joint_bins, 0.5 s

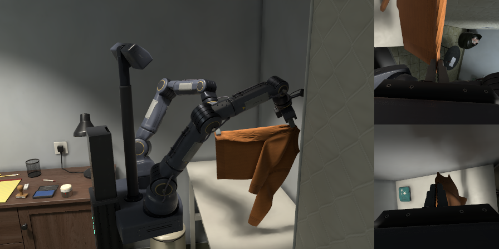R joints 16 24 26 51 -17 74 20, 613 -298 1273, 55 23 -81, -24 -88 -41, 3. L joints -23 34 51 78 -16 62 58, 307 -212 1251, -7 -64 -76, -20 -74 64, 4. Torso joints 532. Base. Camera -303 -1446 1702, 34 89 -29, 93 -36 -3

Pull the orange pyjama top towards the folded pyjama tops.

128 128 128 128 128 128 128 0 128 128 128 128 128 128 128 0 128 128 128 128
